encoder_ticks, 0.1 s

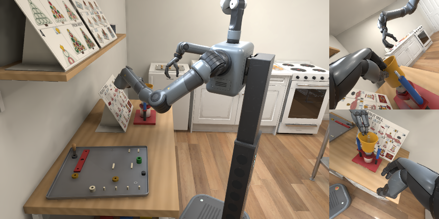R joints 24 72 -20 116 89 -73 13, 513 -255 273, -32 13 -94, 83 51 -21, 40, tips 17 18 124, 26 75 125, 6 75 124, -15 75 121. L joints 35 36 -24 86 110 -65 -66, 591 43 237, 4 -58 -81, -5 81 -58, 0, tips 17 -40 123, 24 -53 125, 6 -54 124, -14 -42 56. Torso joints 839. Base. Camera -257 1271 739, 44 -81 -40, -87 -49 3
2320,2872,1823,3367,3055,1218,2196,40,17,18,124,26,75,125,6,75,124,-15,75,121,2448,2455,1771,3026,3302,1304,1300,0,17,-40,123,24,-53,125,6,-54,124,-14,-42,56,839,0,0,2048

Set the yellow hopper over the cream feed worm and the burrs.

2319,2873,1824,3369,3055,1218,2197,40,17,18,124,26,75,125,6,74,124,-15,76,121,2434,2435,1766,2994,3295,1304,1259,0,22,-68,110,23,-36,117,6,-40,117,-13,-43,56,839,0,0,2048
